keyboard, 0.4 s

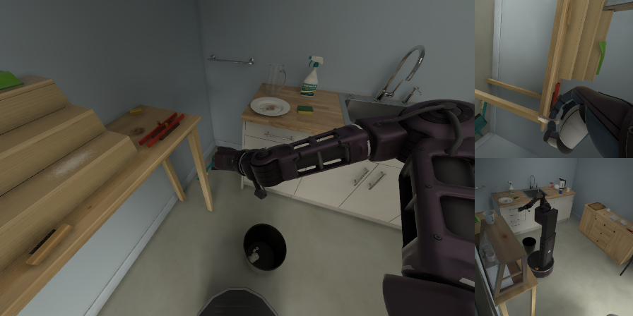R -34 361 356, -1 58 82, -100 0 -1, 0, tips 14 28 91, 18 40 91, 5 37 58, -8 34 51, -18 34 47. Base. Head 0 45. Camera 1452, 0 71 71, 100 0 0

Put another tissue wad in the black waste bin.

B 20 -12 -4.0
